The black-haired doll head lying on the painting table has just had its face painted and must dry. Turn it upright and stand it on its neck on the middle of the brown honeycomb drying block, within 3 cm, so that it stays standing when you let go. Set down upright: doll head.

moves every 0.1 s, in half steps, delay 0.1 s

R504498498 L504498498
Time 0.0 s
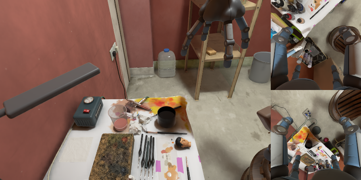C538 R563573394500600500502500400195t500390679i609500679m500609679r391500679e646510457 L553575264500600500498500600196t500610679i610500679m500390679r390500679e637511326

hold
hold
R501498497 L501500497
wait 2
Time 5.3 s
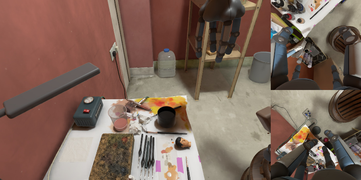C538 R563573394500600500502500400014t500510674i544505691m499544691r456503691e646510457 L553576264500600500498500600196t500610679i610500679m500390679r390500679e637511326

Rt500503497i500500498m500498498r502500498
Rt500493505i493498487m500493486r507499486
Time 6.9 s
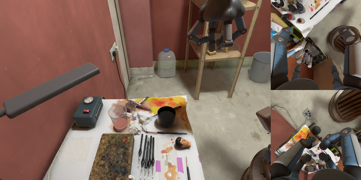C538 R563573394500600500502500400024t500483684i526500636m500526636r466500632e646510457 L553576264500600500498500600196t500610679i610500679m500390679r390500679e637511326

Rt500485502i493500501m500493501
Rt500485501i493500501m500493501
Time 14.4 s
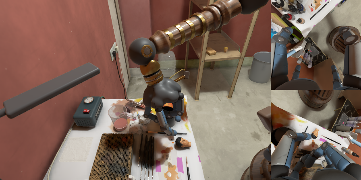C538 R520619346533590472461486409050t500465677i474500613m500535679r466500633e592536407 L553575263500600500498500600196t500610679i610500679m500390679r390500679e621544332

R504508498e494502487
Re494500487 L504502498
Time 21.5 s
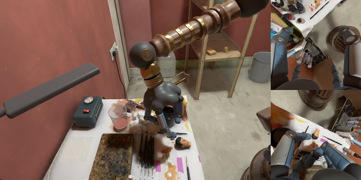C538 R521622346533590472461486409050t500465677i474500613m500535679r466500633e592538407 L553576263500600500498500600196t500610679i610500679m500390679r390500679e620545333

R511516490500502500500
R513528487
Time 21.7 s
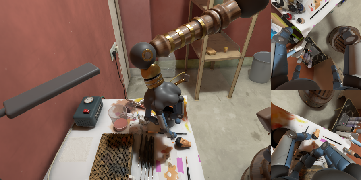C538 R521623346533590472461486409050t500465677i474500613m500535679r466500633e593539406 L553576263500600500498500600196t500610679i610500679m500390679r390500679e620545333

R514538484500502500500
R515544486
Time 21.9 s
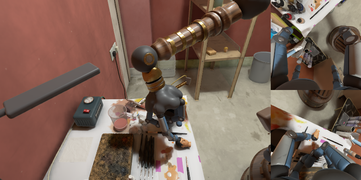C538 R522627344533590472461486409050t500465677i474500613m500535679r466500633e594541404 L553576263500600500498500600196t500610679i610500679m500390679r390500679e620545333

R514542488500502500500
R512534492
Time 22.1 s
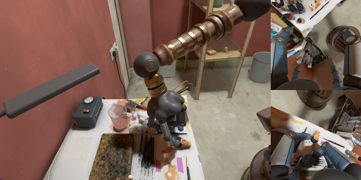C538 R524632342533590471460486409050t500465677i474500613m500535679r466500633e594542402 L553576263500600500498500600196t500610679i610500679m500390679r390500679e620545333

R509526496
R507518496
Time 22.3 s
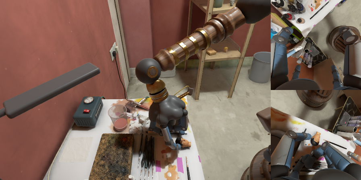C538 R524635342533590471459486410050t500465677i474500613m500535679r466500633e594542401 L553576263500600500498500600196t500610679i610500679m500390679r390500679e620545333

R505510497
hold
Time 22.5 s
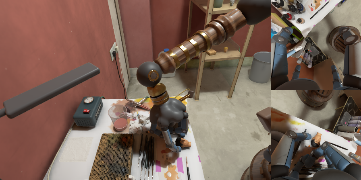C538 R525638341533590471459486410050t500465677i474500613m500535679r466500633e595542399 L553576263500600500498500600196t500610679i610500679m500390679r390500679e620545333

hold
R503498501
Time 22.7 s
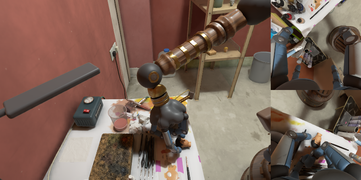C538 R525638341533590471459486410050t500465677i474500613m500535679r466500633e595542399 L553576263500600500498500600196t500610679i610500679m500390679r390500679e620545333

hold
hold
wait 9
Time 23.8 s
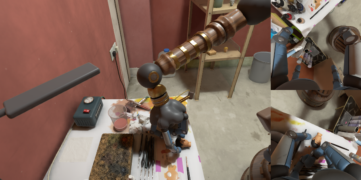C538 R525638341532590471460486410050t500465677i474500613m500535679r466500633e595542399 L553576263500600500498500600196t500610679i610500679m500390679r390500679e620545333

hold
Rt500508500m500492501
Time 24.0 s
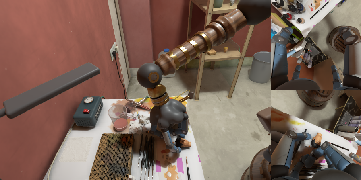C538 R525638341532590471459486410050t500465677i474500613m500535679r466500633e595542399 L553576263500600500498500600196t500610679i610500679m500390679r390500679e620545333

hold
Rt500506500m500492501
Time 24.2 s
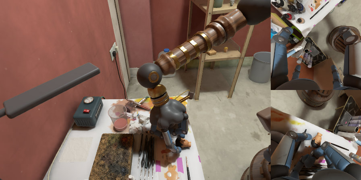C538 R525638341532590471459486410043t500469677i474500613m500532680r466500633e595542399 L553576263500600500498500600196t500610679i610500679m500390679r390500679e620545333

Rm500491499
Rm500492499
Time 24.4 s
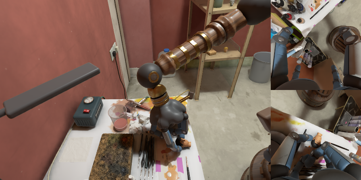C538 R525638341532590471460486410034t500472677i474500613m500526680r466500633e595542399 L553576263500600500498500600196t500610679i610500679m500390679r390500679e620545333

hold
Rt500503498m500493498
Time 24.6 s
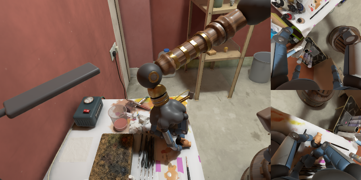C538 R524638341532590471459486410031t500472678i474500613m500523680r466500633e595542399 L553576263500600500498500600196t500610679i610500679m500390679r390500679e620545333

R504498500t500507495m500491497
Rt500509494m500489496
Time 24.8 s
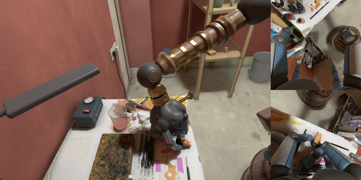C538 R525638341532590471460486410030t500472677i474500613m500522680r466500633e595542399 L553576263500600500498500600196t500610679i610500679m500390679r390500679e620545333

Rt500509494m500488494
Rt500509494m500486492
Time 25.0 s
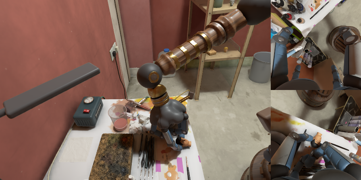C538 R525638341532590471459486410029t500473675i474500613m500522681r466500633e595543399 L553576263500600500498500600196t500610679i610500679m500390679r390500679e620545333

Rm501486493
hold
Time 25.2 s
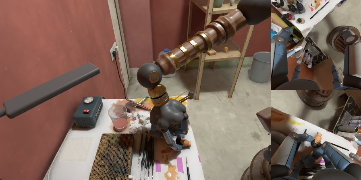C538 R525638341532590471459486410028t500474675i474500613m500522680r466500633e595543399 L553576263500600500498500600196t500610679i610500679m500390679r390500679e620545333

hold
hold
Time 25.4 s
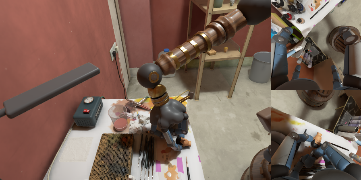C538 R525638341532590471459486410028t500474674i474500613m500522680r466500633e595543399 L553576263500600500498500600196t500610679i610500679m500390679r390500679e620545333

hold
R502478499501500502500
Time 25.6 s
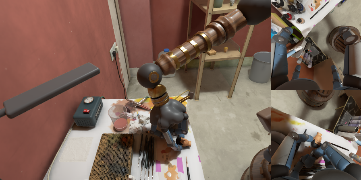C538 R525638341532590471459486410028t500474674i474500613m500522680r466500633e595543399 L553576263500600500498500600196t500610679i610500679m500390679r390500679e620545333

R499458498501500506500
R487440497497498517500
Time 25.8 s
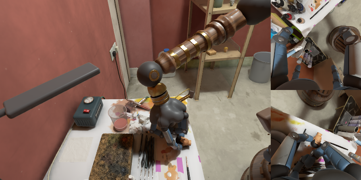C538 R524634341530591472460485410028t500474674i474500613m500522680r466500633e596543403 L553576263500600500498500600196t500610679i610500679m500390679r390500679e620545333

R478430496496496527500e510506555
R468434494496496531500
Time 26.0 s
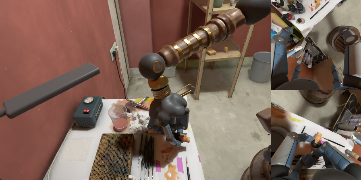C538 R521627341521593471463480409028t500474674i474500613m500522680r466500633e598545410 L553576263500600500498500600196t500610679i610500679m500390679r390500679e620545333

R462446492496496533500
R459458489496496533500
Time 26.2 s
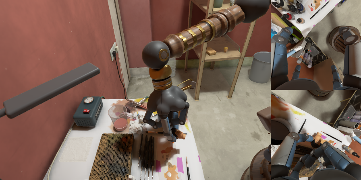C538 R517622340513595470466476409028t500474674i474500613m500522680r466500632e598545413 L553576264500600500498500600196t500610679i610500679m500390679r390500679e620545333

R456466488497496535500
R453472488500496536500
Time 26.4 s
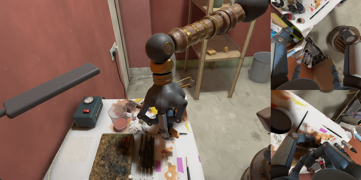C538 R512618339501595469471471409028t500474674i474500613m500522680r466500632e600546416 L553576263500600500498500600196t500610679i610500679m500390679r390500679e620545333

R452474488500498536500
R452478488500498536500
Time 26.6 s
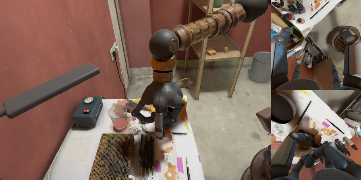C538 R505614338486594469478467408028t500474674i474500613m500522680r466500632e601547418 L553576263500600500498500600196t500610679i610500679m500390679r390500679e620545333

R453484490501496538500e504502507
R452488488503496537500e504502503
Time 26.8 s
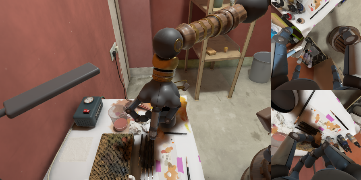C538 R499613337474592470484465408028t500474674i474500613m500522680r466500632e602548419 L553576263500600500498500600196t500610679i610500679m500390679r390500679e620545333

R450490489505498536500
R449496488505498536500
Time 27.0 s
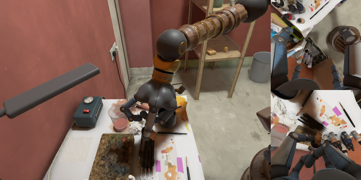C538 R492612336463588471490465407028t500474674i474500613m500522680r466500632e602548419 L553576263500600500498500600196t500610679i610500679m500390679r390500679e620545333

R449498488505498538500
R451502487505500538500
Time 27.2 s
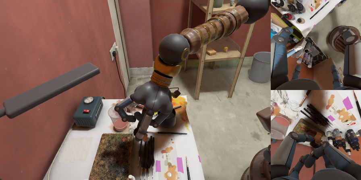C538 R486611334451583472496466406028t500474674i474500613m500522680r466500632e603549418 L553576263500600500498500600196t500610679i610500679m500390679r390500679e620545333

R452506488507500537500
R452510488509500536500
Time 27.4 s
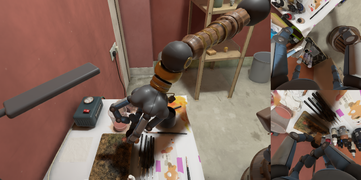C538 R480612333441576474500468405028t500474674i474500613m500522680r466500632e604551416 L553576263500600500498500600196t500610679i610500679m500390679r390500679e620545333

R450514489509500536500
R452522488509500536500
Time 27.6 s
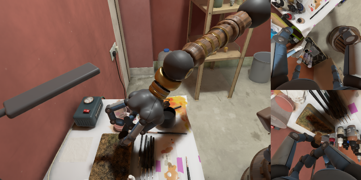C538 R474613332432569476505471404028t500474674i474500613m500522680r466500632e604552413 L553576263500600500498500600196t500610679i610500679m500390679r390500679e620545333

R457528490509502536500
R469530491509502531500
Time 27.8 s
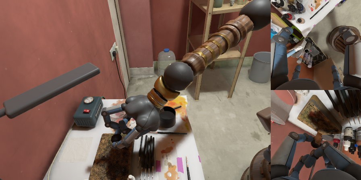C538 R469615331426563478507475404028t500474674i474500613m500522680r466500632e604552411 L553576263500600500498500600196t500610679i610500679m500390679r390500679e620545333

R479526493507502523500
R492516497
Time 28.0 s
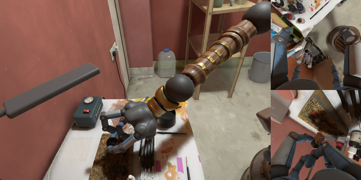C538 R465618330419554480510479403028t500474674i474500613m500522680r466500632e605555403 L553576263500600500498500600196t500610679i610500679m500390679r390500679e620545333

R500506500500502504500
R502500504
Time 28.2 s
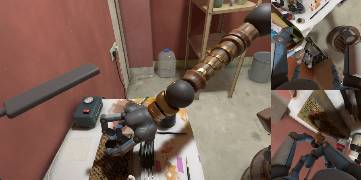C538 R465619330418553481510479403028t500474674i474500613m500522680r466500632e606555403 L553576263500600500498500600196t500610679i610500679m500390679r390500679e620545333

hold
hold
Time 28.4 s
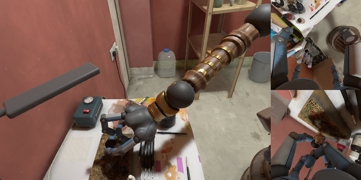C538 R465619330417553481509479403028t500474674i474500613m500522680r466500632e606556402 L553576263500600500498500600196t500610679i610500679m500390679r390500679e620545333

hold
hold
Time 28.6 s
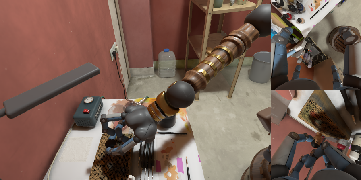C538 R465619330417553481509479403028t500474674i474500613m500522680r466500632e606556402 L553576263500600500498500600196t500610679i610500679m500390679r390500679e620545333

hold
hold
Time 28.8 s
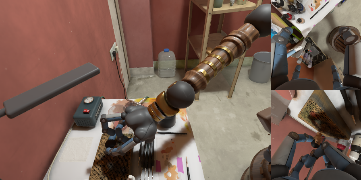C538 R465619330417553481509479403028t500474674i474500613m500522680r466500632e606556402 L553576263500600500498500600196t500610679i610500679m500390679r390500679e620545333

hold
hold
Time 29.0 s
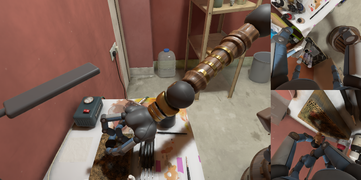C538 R465619330417553481509479403028t500474674i474500613m500522680r466500632e606556402 L553576263500600500498500600196t500610679i610500679m500390679r390500679e620545333

hold
hold
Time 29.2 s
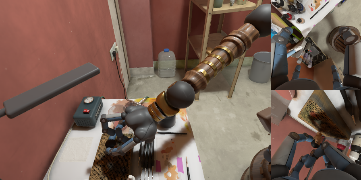C538 R465619330417553481509479403028t500474674i474500613m500522680r466500632e606556402 L553576263500600500498500600196t500610679i610500679m500390679r390500679e620545333

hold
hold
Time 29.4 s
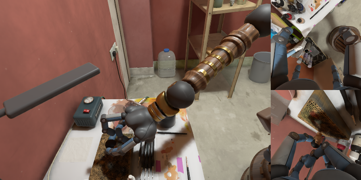C538 R465619330417553481509479403028t500474674i474500613m500522680r466500632e606556402 L553576263500600500498500600196t500610679i610500679m500390679r390500679e620545333

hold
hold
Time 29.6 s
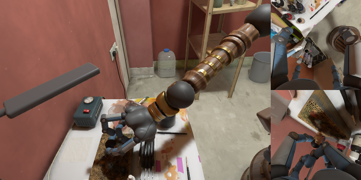C538 R465619330417553481509479403028t500474674i474500613m501522680r466500632e606556402 L553576263500600500498500600196t500610679i610500679m500390679r390500679e620545333

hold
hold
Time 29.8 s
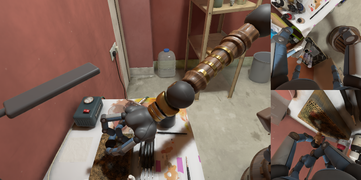C538 R465619330417553481509479403028t500474674i474500613m500522680r466500632e606556402 L553576263500600500498500600196t500610679i610500679m500390679r390500679e620545333

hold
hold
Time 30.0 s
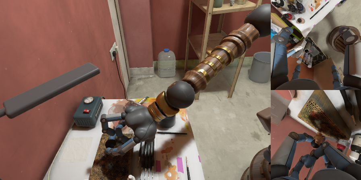C538 R465619330417553481509479403028t500474674i474500613m500522680r466500632e606556402 L553576263500600500498500600196t500610679i610500679m500390679r390500679e620545333

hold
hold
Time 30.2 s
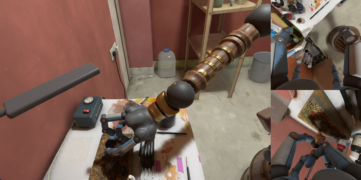C538 R465619330417553481509479403028t500474674i474500613m501522680r466500632e606556402 L553576263500600500498500600196t500610679i610500679m500390679r390500679e620545333

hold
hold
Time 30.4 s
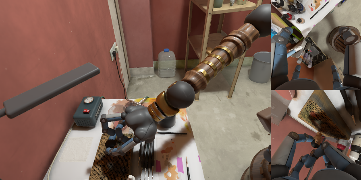C538 R465619330417553481509479403028t500474674i474500613m501522680r466500632e606556402 L553576263500600500498500600196t500610679i610500679m500390679r390500679e620545333

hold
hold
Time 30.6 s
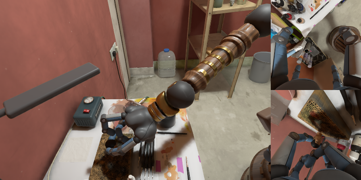C538 R465619330417553481509479403028t500474674i474500613m501522680r466500632e606556402 L553576263500600500498500600196t500610679i610500679m500390679r390500679e620545333

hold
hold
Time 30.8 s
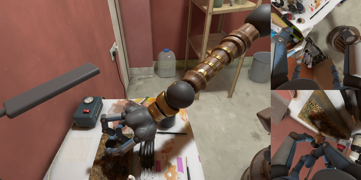C538 R465619330417553481509479403028t500474674i474500613m501522680r466500632e606556402 L553576263500600500498500600196t500610679i610500679m500390679r390500679e620545333

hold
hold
